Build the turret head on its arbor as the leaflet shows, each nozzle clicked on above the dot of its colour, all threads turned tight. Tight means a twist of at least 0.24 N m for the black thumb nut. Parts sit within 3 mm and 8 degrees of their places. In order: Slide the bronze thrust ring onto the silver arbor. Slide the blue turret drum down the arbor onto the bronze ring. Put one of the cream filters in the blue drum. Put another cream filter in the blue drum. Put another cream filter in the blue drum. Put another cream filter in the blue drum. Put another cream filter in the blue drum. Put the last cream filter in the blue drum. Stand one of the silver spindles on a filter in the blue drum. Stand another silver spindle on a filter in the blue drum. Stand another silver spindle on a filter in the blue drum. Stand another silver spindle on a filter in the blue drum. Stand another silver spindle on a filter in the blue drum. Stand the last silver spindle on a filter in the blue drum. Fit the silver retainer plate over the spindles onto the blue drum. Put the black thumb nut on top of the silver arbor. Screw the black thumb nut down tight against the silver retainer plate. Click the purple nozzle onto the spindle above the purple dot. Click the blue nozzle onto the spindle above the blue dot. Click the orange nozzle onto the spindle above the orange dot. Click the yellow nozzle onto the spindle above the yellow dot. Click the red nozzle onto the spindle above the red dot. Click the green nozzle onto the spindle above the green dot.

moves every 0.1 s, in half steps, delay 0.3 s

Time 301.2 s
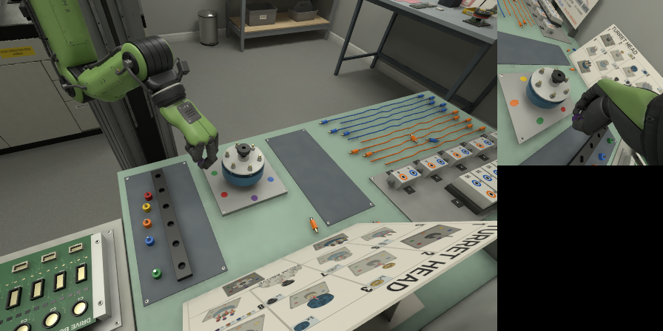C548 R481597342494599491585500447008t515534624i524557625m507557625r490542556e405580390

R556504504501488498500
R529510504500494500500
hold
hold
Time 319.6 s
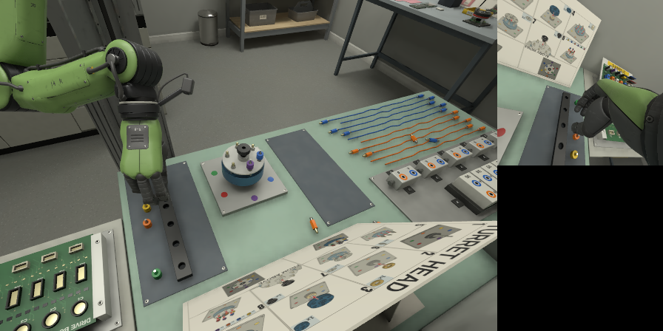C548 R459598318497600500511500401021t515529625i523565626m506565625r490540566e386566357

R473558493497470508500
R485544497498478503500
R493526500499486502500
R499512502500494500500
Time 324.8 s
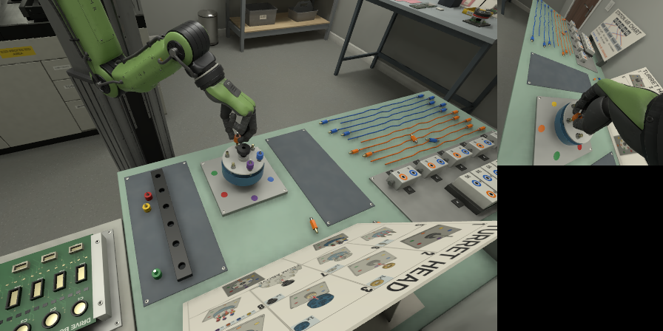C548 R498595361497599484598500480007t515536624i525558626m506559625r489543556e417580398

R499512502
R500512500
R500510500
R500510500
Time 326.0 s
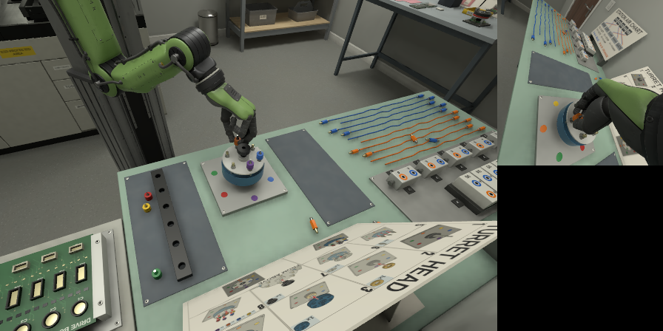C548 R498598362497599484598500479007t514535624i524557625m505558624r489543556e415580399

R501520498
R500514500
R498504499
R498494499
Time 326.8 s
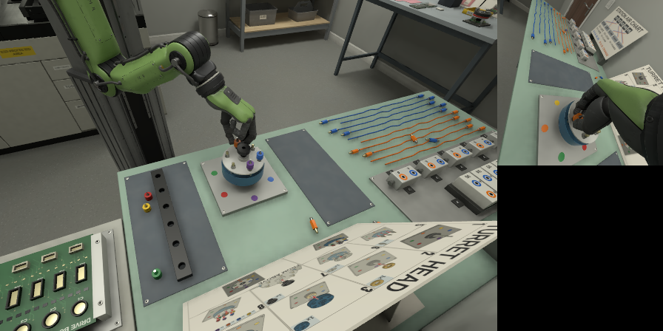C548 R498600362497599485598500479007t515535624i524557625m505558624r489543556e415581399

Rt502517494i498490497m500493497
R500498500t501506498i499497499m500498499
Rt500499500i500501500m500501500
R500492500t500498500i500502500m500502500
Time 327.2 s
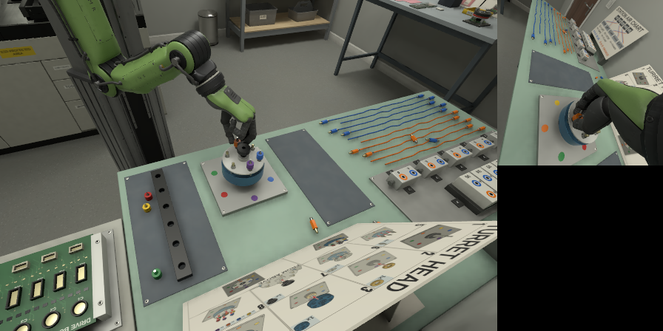C548 R498599362497599485598500479008t515535624i524558625m505558625r489543556e415581399

R497472498t500497500i500503500m500503500
R492450494500502500500t500497500i500503500m500503500
R477448484500510500500t500497500m500502500r500500501
R463458472500518500500r500498505
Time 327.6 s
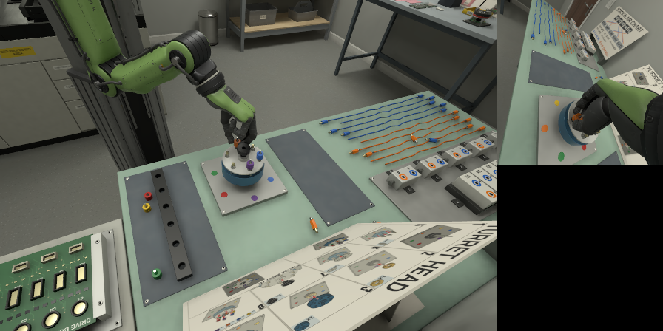C548 R498598362497599485598500479013t515533624i524560626m505560625r489543556e416580399

R444484458499526502500m501501500r501499505
R428508450499534502500r501499505
R420526444499538502500r500499505
R419532441499538502500r500499505
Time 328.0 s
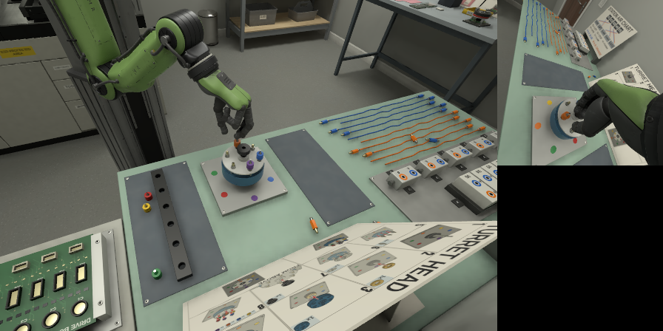C548 R492589358496599485595499470018t515530624i524563626m506562625r489541559e412580391

R419534441499536502500
R419536441497536500500
R419536441497538500500
R419536441499538502500
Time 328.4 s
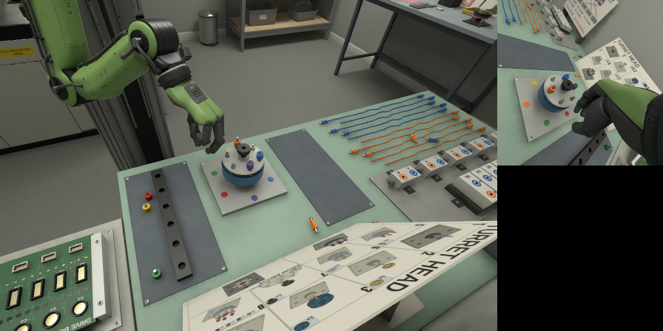C548 R476594346491599486584500446018t515530624i524563626m506563625r490540565e392577379

R421540442499536502500
R426544446499530502500
R440548456499518502500
R456548469
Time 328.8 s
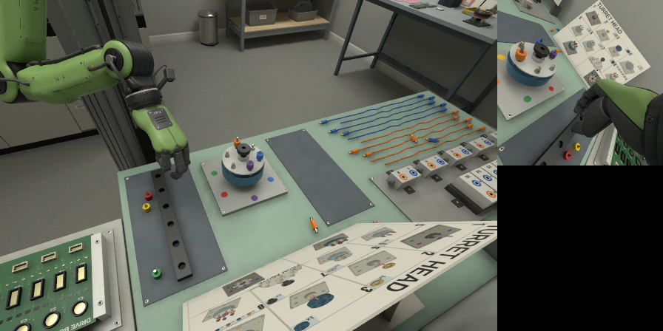C548 R461601336487599488569500428018t515530624i524563626m506563625r490540566e378569369

R475538483500496500500
R490524493500492500500
R498512499
R500504500500498500500
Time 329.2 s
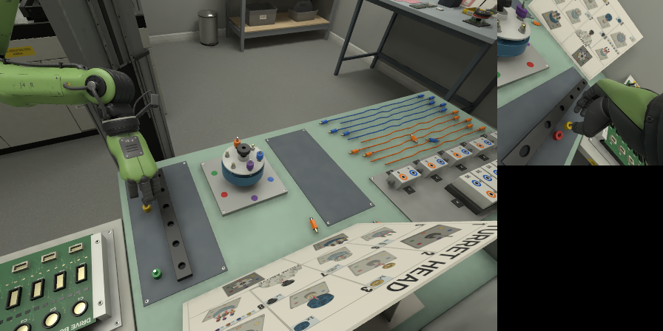C548 R447612326485598490558500419018t515530624i524563626m506563625r490540566e366559362

hold
hold
hold
hold
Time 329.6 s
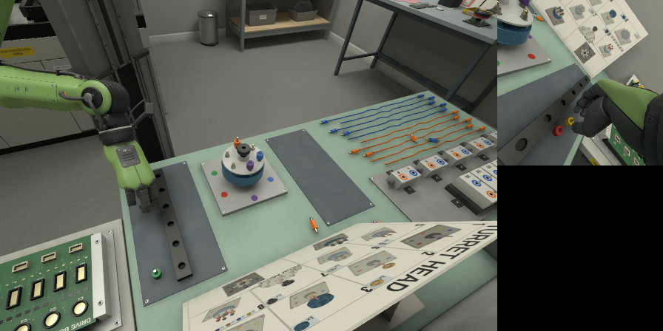C548 R447614326486598489561500421018t515530624i524563626m506563625r490540566e365559362

R501498498
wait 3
R499518502500492500500t500498500i500502499m500502500
R498534503500484500500
R496536502500486500500i500502500
R499526502500490500500
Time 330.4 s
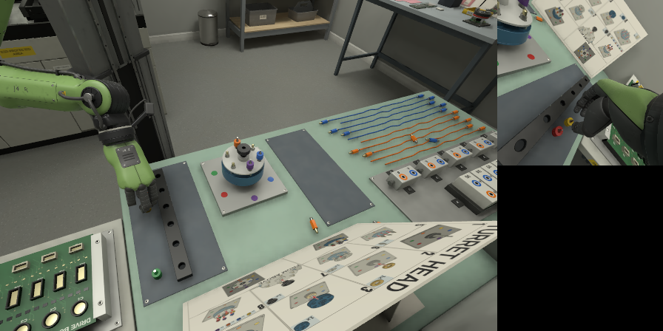C548 R447615326486598489563500422019t515529624i524563626m506564625r490540566e365559362

R499516502500494500500
hold
hold
hold
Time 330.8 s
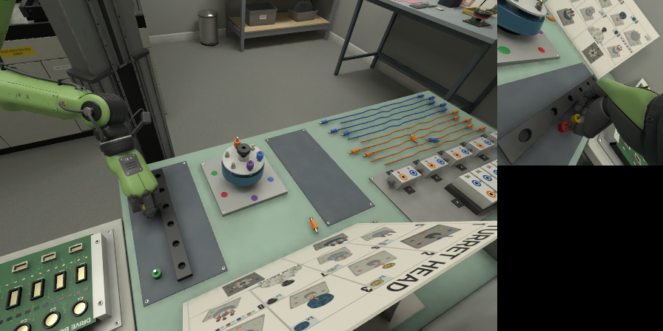C548 R446621326487598487569500427022t514528624i524565626m506565625r490540566e364560365

Rt501506500i500494500m500495500
hold
Ri500494500m500495500
Rt500505500i500494500m500495500
Rt500499500i500499500m500495500
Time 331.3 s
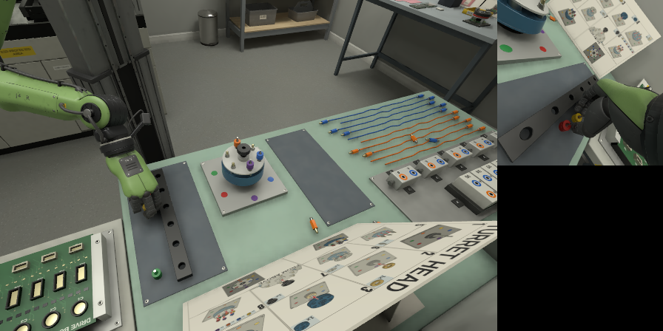C548 R446621326487598487569500428017t515531624i524562626m506563625r490540566e364559365

Rt500501500i499498499m500499500
Rt501510497i499494498m500497498r500500499
Rt502520494i498491497m499494497r500500497
Rm499494497
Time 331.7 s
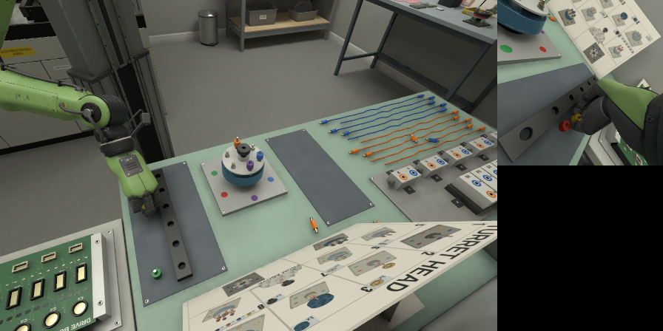C548 R446621326487598487569500428012t515532625i524559626m507558626r490540566e364559365

Ri498490497m499493497r500500497
R502484501500506500500t502517494i498489496r500500497
R506456502500516500500m500492496
R519430508500520500500t502517494r500500497
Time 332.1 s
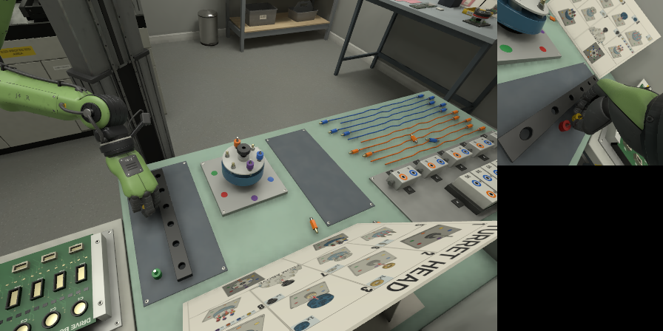C548 R446621326487598487569500428009t515535624i524558626m506558625r490540563e364559365

R535414520500518500500t502519493i498489496m500491496
R558418533500502500500t502521492i497488496m500490496r500501497
R578438545500480500500t503522491i497488495m500490495
R589458550500464500500i497487495r500501498
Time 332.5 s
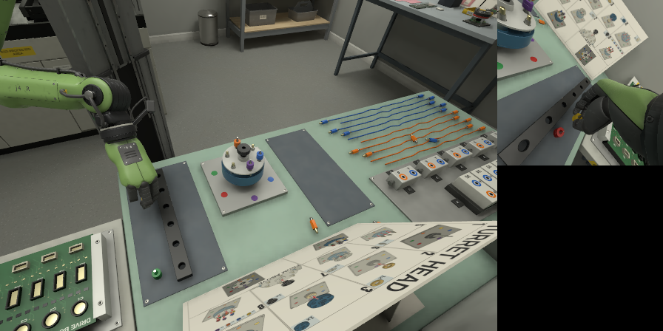C548 R449611327486598489561500421008t515535624i524557626m506558625r490540559e366559363

R590470553499460502500r500501499
R590474553500458500500r500501499
R591474554500458500500
R595474556500458500500
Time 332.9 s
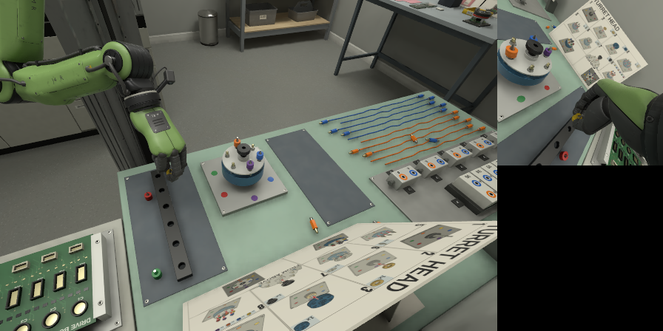C548 R467598338488598486575500434007t515535624i525557626m507558625r490542557e385572372

R595474556500460500500
R595476556500460500500
R598478556500460500500
R588492552500464500500
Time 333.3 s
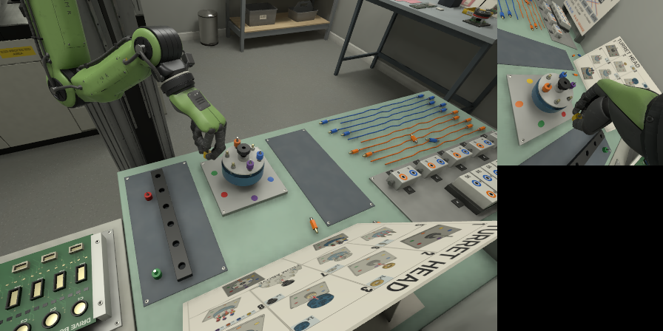C548 R484593347492598484589500455007t515535624i525557626m507558625r490542556e401578382

R574512544500470500500
R549524532500480500500
R523526516
R505520506501498498500
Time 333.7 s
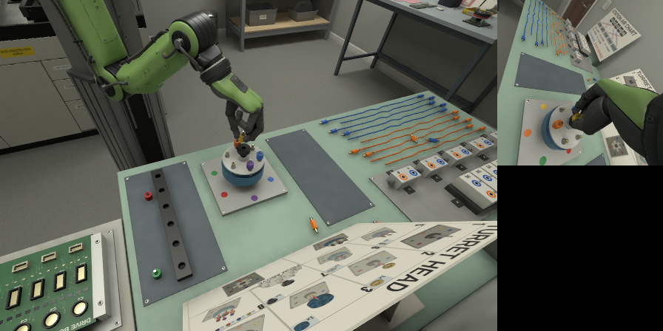C548 R505591359496598482599500483007t515535624i525557626m507558625r490542556e425579395

R500510503
hold
hold
R502504501
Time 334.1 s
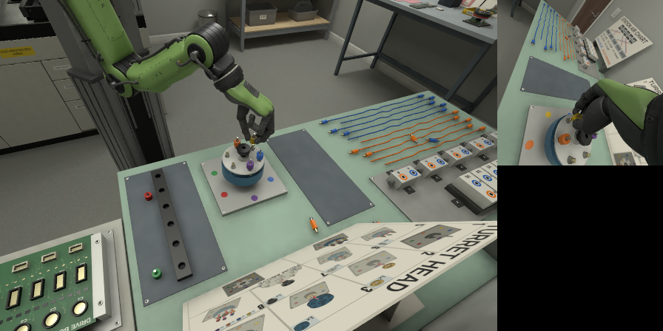C548 R508595361498598482599500487007t515535624i525557626m507558625r490542556e426579397

R502510501
R502512501
R500512500
R500510500
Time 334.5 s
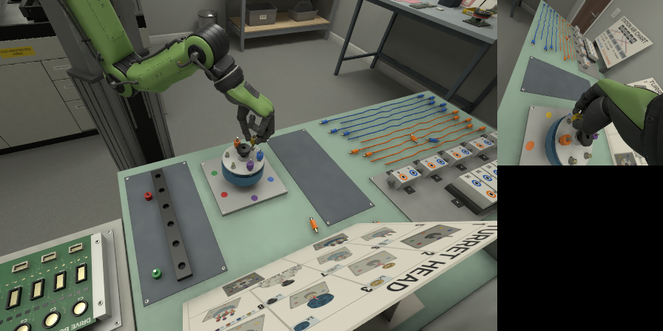C548 R508596361498598482599500487007t515535624i525557626m507558625r490542556e426579398

R500508500
R500508500
hold
hold
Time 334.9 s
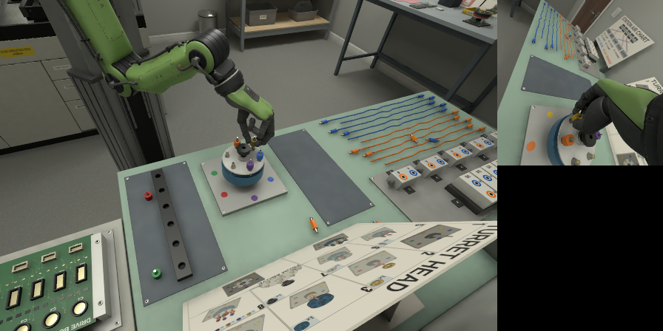C548 R508598361498598482599500487007t515535624i525557626m507558625r490542556e425579398

R500512500
R500520500
R498524499
R498524499
R500522500
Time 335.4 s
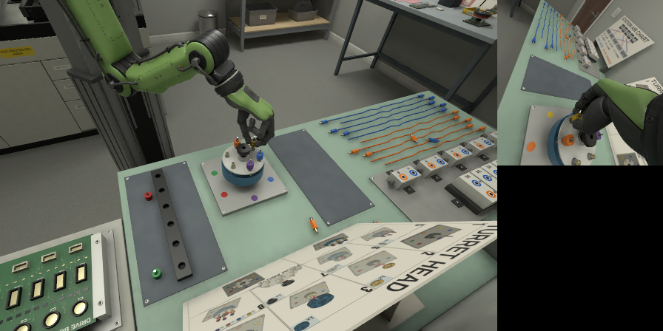C548 R508598361498598482599499487007t515535624i525557626m507558624r490542556e425579398

R500514500
R500504500
R500494500
R500494500
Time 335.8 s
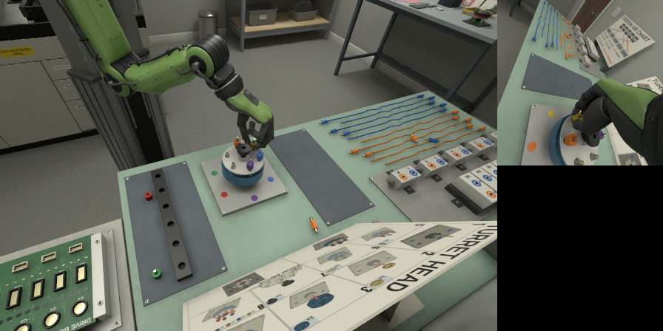C548 R508600361499598482599499487007t515535624i525556625m507557624r490542556e424579398

hold
hold
Rt504523491i496487495m499491496r500501500
R500496500
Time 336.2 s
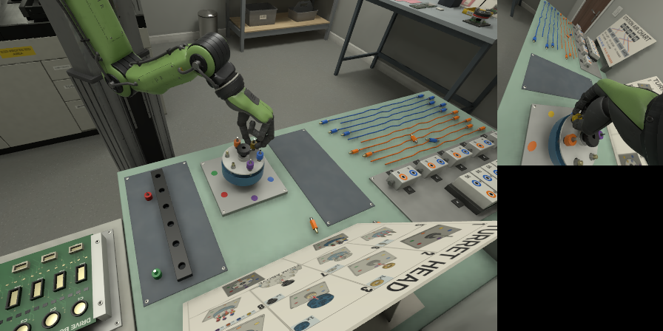C548 R508599361498598482599500487007t515535624i525556626m507558624r490542556e424579398

Rt503517494i497490496m499493497
Rt501506499i499496499m500497499r500499500
R500498500t500499500i501500500m501501500
Rt500498500i500502500m501502500
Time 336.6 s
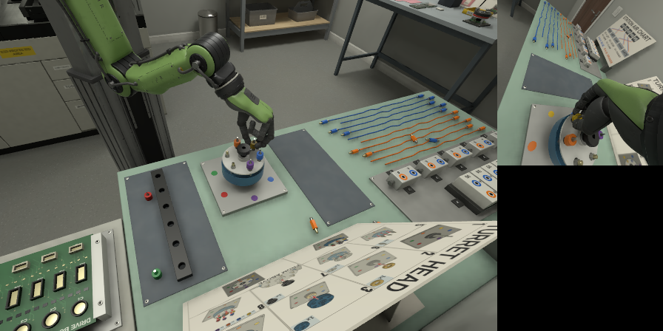C548 R508599361498598482599500487008t515535624i525557626m506558625r490543556e424579398

R498494499t500497499i500503499m500503499
R492470497t500497499i500504499m500504499
R483450493500504500500t500497500m500503500
R463452484503516500500t500499500i500503500m500501500r500500501
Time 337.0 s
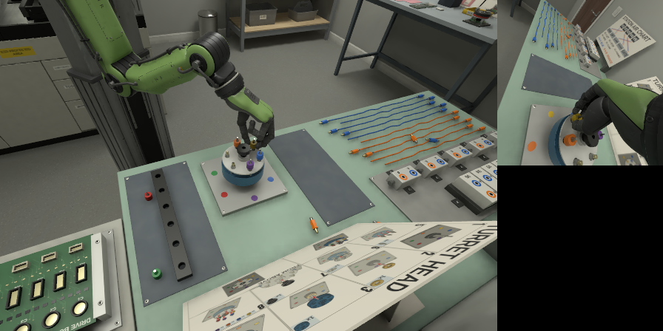C548 R508599361498598482599500487012t515532624i525559626m507560625r490542556e425579398

R442470474506528499500i499503500r500499505
R431492469507534500500t500501500i499502500m500500501r500499505
R432508467508538499500r500499505
R434516469508540496500i499500500r500499505
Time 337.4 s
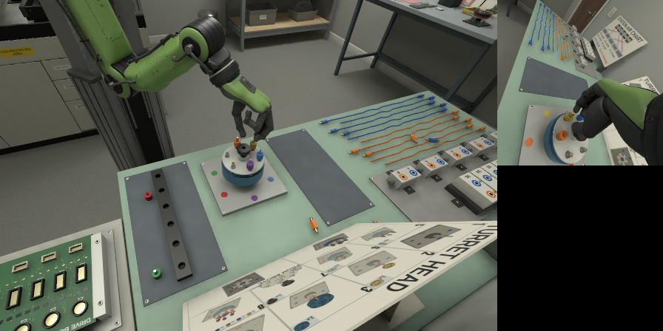C548 R503590359497599483598500480018t515529624i525563625m507563625r490542557e422579394

R436518470508538496500r500499504
R434518469507538497500
R434518469508538496500r500500502
R435520471508540496500r500500501
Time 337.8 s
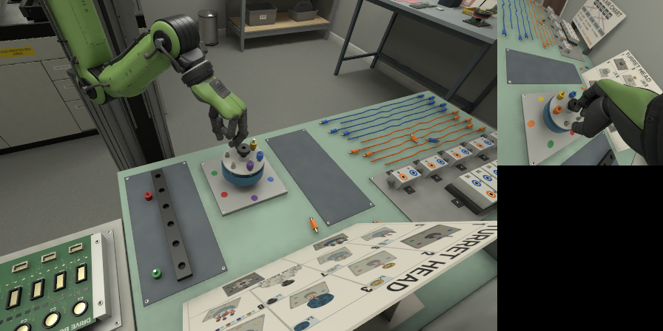C548 R489592353496599490589499454019t515530624i524564625m507563626r490540564e407580387

R435518471506540495500
R436518470505540493500
R433520470505540493500
R431520469506540492500
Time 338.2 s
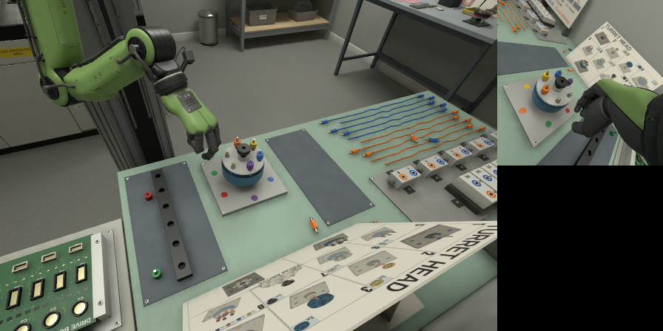C548 R475596347497600497572500431018t515530624i524564625m507563626r490540566e390576379

R429520470504540491500
R421528467504538491500
R418536464504534491500
R429548470503518492500
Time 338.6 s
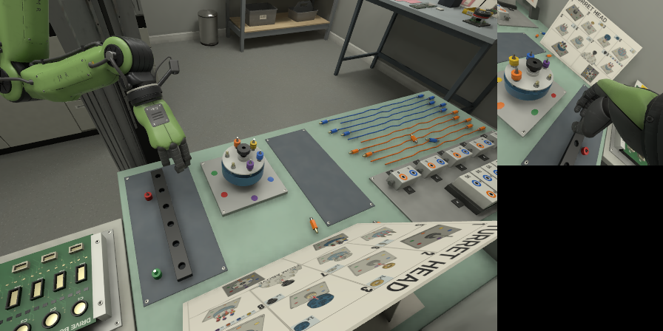C548 R461600341503600501550500413018t515530624i524564625m507563626r490540566e373567370

R447554478502498494500
R472546488502488497500
R489530495500488500500
hold
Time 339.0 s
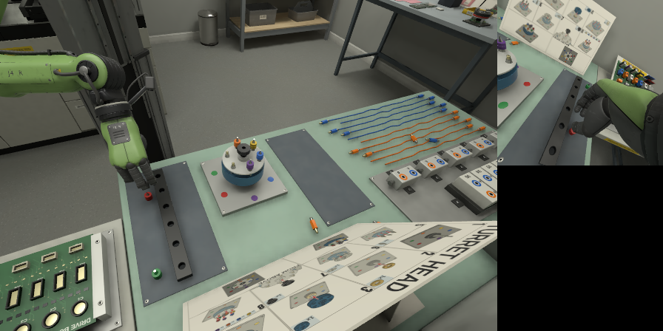C548 R446609334509600503534500406018t515530624i524564625m507563626r490540566e358552361

R500504500
hold
hold
R505516503500494500500t500498500i500501500m500502499
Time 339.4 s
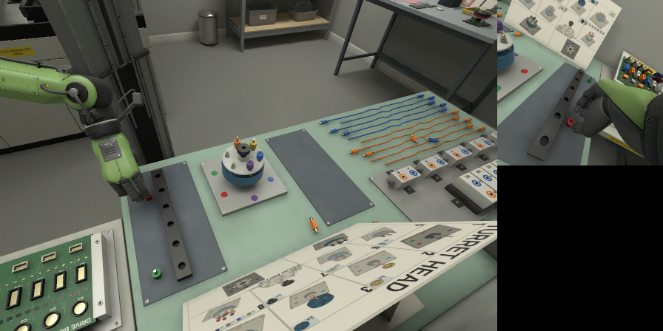C548 R444614333509599504540500408018t515530624i524564625m507563626r490540566e356550361

R507532505500488500500
R505536506500488500500m500502500
R502526504500492500500
R502514501
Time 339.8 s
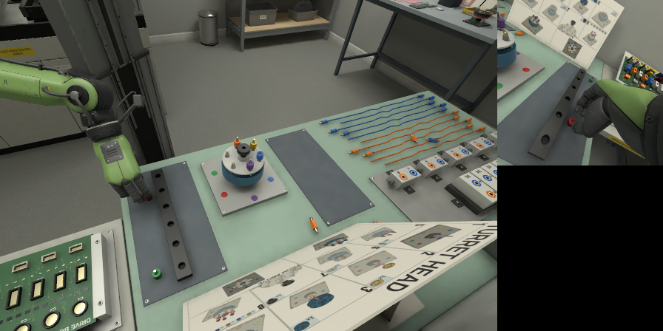C548 R444617334509599505544500410021t515529624i524565625m507564625r490540566e357553363

hold
hold
hold
Rt500504500i500496500m500495500
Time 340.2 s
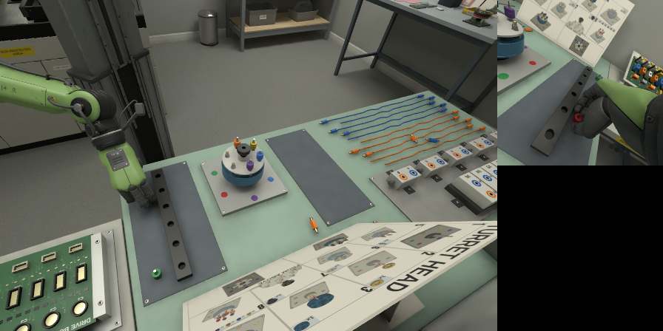C548 R445621334509599505547500412022t515528624i524565625m507565625r490540566e357555366

hold
Rt500504500i500496500m500495500
Rt500503500i500495500m500495500
Rt500503500m500495500
Rt500499500i500495500m499499500
Rt500505499i499498500m499498499
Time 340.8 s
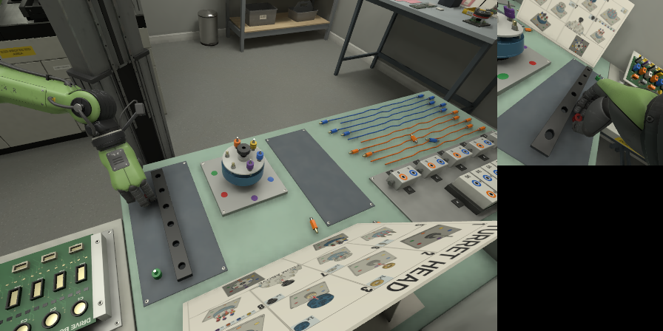C548 R445621334509599505547500412014t515532624i524561625m507561625r490540566e357555366

Rt501514496i499495498m499494497r500500498
Rt502521492i498492496m500491495r500500497
Rt502515495i499493497m500493497r500500497
R502486501500504500500t501515495i498492497m500491496r500500497
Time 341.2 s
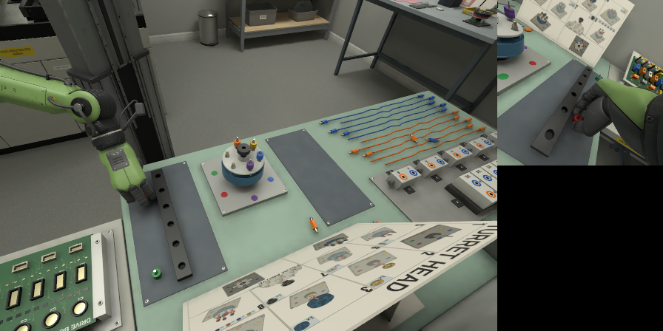C548 R445621334509599505547500412011t515532624i524558626m506558625r490540566e357555366

R504460501500512500500t501514496i498491497r500500497
R519436504498520499500r500500497
R540422509498524499500
R566426514500516500500t502518494m499491496r500501497
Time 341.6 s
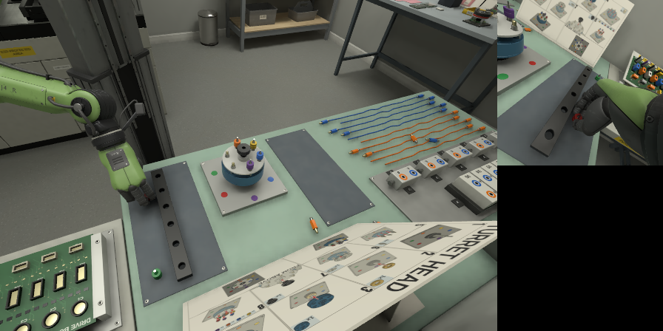C548 R445620334509599505546500411009t515535624i524558625m506558625r490540562e357554365

R587444519500500500500t502520493i498490497m499490496
R600458521500484500500t502521492i498490496m499489495r500501498
R603466521500476500500i498489496r500501498
R604470519500472500500
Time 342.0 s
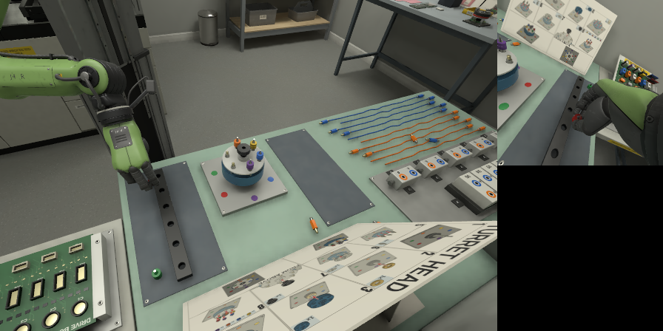C548 R455604336510599503534500406008t515534624i524558625m507557625r490541558e370564367

R606472520500470500500r500501499
R603474521500470500500
R596480520500472500500
R576490517500476500500
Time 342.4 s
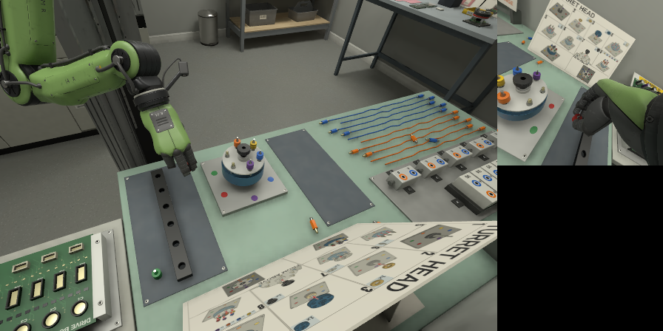C548 R476597340509599505549500413008t515535624i524558625m506557626r490542556e394576375

R551504511501484498500
R527510507500492497500
R510506502
hold
